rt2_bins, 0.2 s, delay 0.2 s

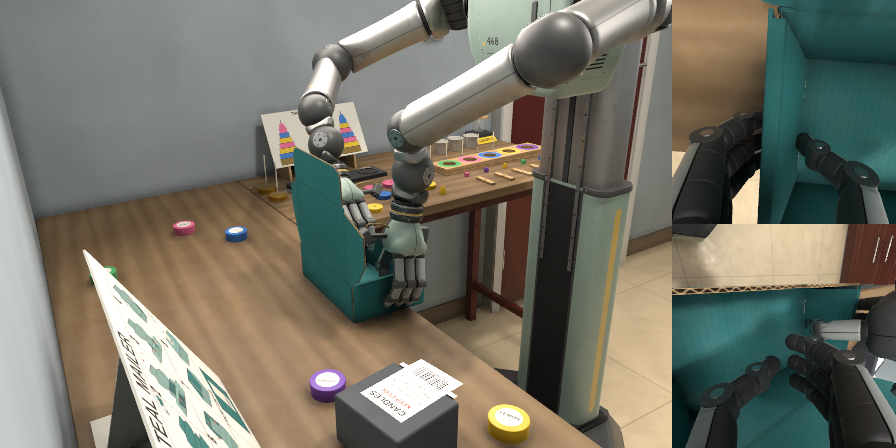R 519 2 81, 6 61 -79, -6 79 61, 6, tips 0 -13 145, 23 11 147, 0 11 147, -23 11 147. L 513 125 31, 22 5 -97, -2 -100 -5, 20, tips 0 20 144, 23 -19 146, 0 -18 146, -23 -18 146. Base. Camera 1042 947 566, -42 -83 -37, -88 47 -5

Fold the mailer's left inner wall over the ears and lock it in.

0 128 128 128 128 128 128 243 128 128 128 128 128 128 128 128 128 128 128 128 128 129 128 128 128 128 253 128 128 128 128 129 128 128 129 128 128 129 128 128 128 128
